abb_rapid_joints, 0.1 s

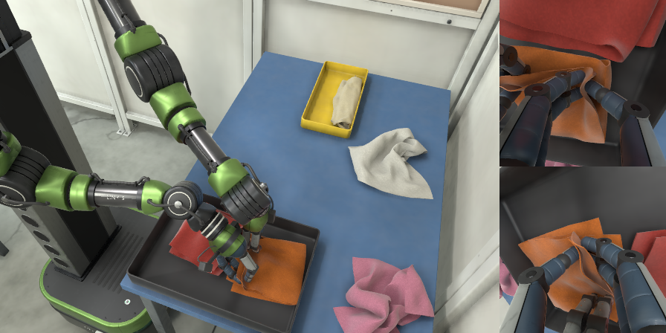R joints -17 4 85 -42 -38 -135, 620 -129 32, 37 -10 -92, -92 12 -38, 0, tips 0 -10 146, 12 6 147, -12 6 148. L joints -30 43 35 -29 -94 -58, 613 -40 30, 2 -12 -99, 0 99 -12, 0, tips 0 11 145, 12 -5 148, -12 -4 147. Torso joints 680. Base. Camera 790 -508 892, -25 61 -75, 93 38 0
T_ROB_R: MoveAbsJ [-17.4,4.4,85.4,-41.5,-37.7,-134.6], vmax, fine, tool0;
T_ROB_R: g_MoveTo 0.0;
T_ROB_R: Set_thumb [0.0,-9.9,146.0];
T_ROB_R: Set_index [11.5,6.4,147.0];
T_ROB_R: Set_middle [-11.5,5.7,148.1];
T_ROB_L: MoveAbsJ [-30.0,42.6,35.0,-28.8,-94.2,-57.6], vmax, fine, tool0;
T_ROB_L: g_MoveTo 0.0;
T_ROB_L: Set_thumb [0.0,10.6,145.2];
T_ROB_L: Set_index [11.5,-5.1,147.6];
T_ROB_L: Set_middle [-11.5,-4.3,146.9];
Set_torso [680.3];
Set_base [0.0,0.0,0.0];

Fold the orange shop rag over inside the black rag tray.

T_ROB_R: MoveAbsJ [-16.8,5.1,85.1,-38.2,-38.7,-137.3], vmax, fine, tool0;
T_ROB_R: Set_thumb [0.0,15.7,132.0];
T_ROB_R: Set_index [11.5,-12.5,137.3];
T_ROB_R: Set_middle [-11.5,-15.5,137.1];
T_ROB_L: MoveAbsJ [-30.0,44.5,30.8,-28.9,-92.9,-56.8], vmax, fine, tool0;
T_ROB_L: g_MoveTo 0.5;
T_ROB_L: Set_thumb [0.0,-11.5,132.8];
T_ROB_L: Set_index [11.5,15.7,137.3];
T_ROB_L: Set_middle [-11.5,13.3,137.9];
Set_base [0.1,-0.1,0.0];
